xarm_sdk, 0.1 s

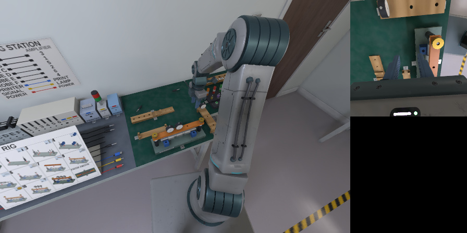R 528 -57 197, 0 1 -100, -97 -23 0, 36. Base. Head -9 52. Camera -2 139 774, 61 -9 -78, -15 -99 0
arm.set_servo_cartesian([528.1, -57.1, 197.1, 180.0, 0.4, -76.8])
arm.set_gripper_position(276)
base.move(0.0, 0.0, 0.0)
head.move(-8.5, 51.6)

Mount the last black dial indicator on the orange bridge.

arm.set_servo_cartesian([569.9, -101.8, 172.0, 180.3, 0.1, -76.8])
base.move(0.0, 0.1, 0.0)
head.move(-8.4, 51.6)
